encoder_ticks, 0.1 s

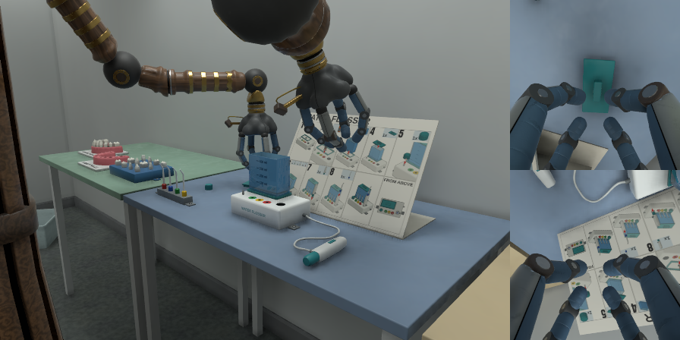R joints 91 49 -114 126 21 -80 19, 583 -354 232, 47 -11 -87, 83 40 40, 38, tips 0 -29 179, 29 0 179, 0 29 179, -29 0 179. L joints 15 34 -51 67 26 -88 -80, 725 79 82, 3 -2 -100, 35 94 -1, 42, tips 0 31 179, 31 0 179, 0 -31 179, -31 0 179. Torso joints 583. Base. Camera -166 -859 365, 66 71 -23, 73 -68 -1
3082,2609,750,3479,2282,1137,2266,38,0,-29,179,29,0,179,0,29,179,-29,0,179,2223,2431,1466,2815,2343,1048,1140,42,0,31,179,31,0,179,0,-31,179,-31,0,179,583,0,0,2048

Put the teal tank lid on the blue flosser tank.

3083,2609,750,3480,2281,1137,2266,38,0,-28,179,29,0,179,0,29,179,-29,0,179,2201,2455,1461,2750,2359,1068,1093,43,0,32,179,31,0,179,0,-31,179,-31,0,179,583,0,0,2048
